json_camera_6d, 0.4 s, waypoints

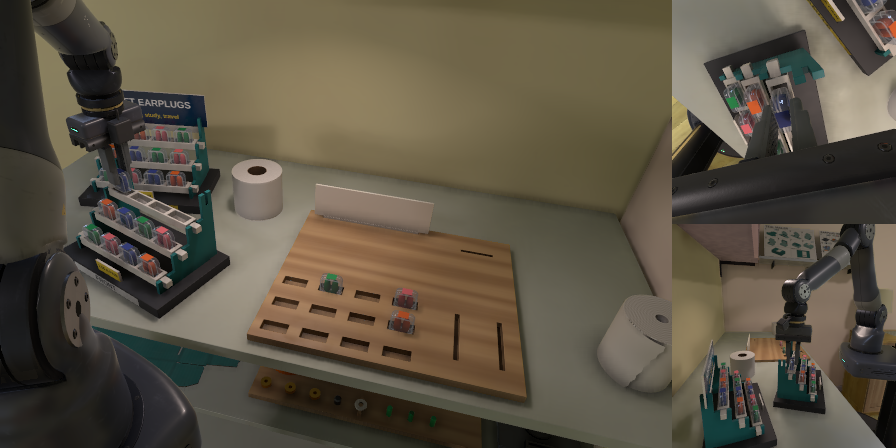R -389 -89 835, -5 81 58, 53 -47 71, 16. Base. Camera 1320, 5 -81 -58
{"arm": {"position": [-0.389, -0.089, 0.835], "rotation": [-0.848, -0.343, 0.404, 0.527, -0.471, 0.707], "gripper": 0.016}, "base": [0.000, 0.000, 0.000]}

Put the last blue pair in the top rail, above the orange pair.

{"arm": {"position": [-0.389, -0.079, 0.842], "rotation": [-0.848, -0.342, 0.404, 0.527, -0.471, 0.707], "gripper": 0.014}, "base": [0.000, 0.000, 0.000]}
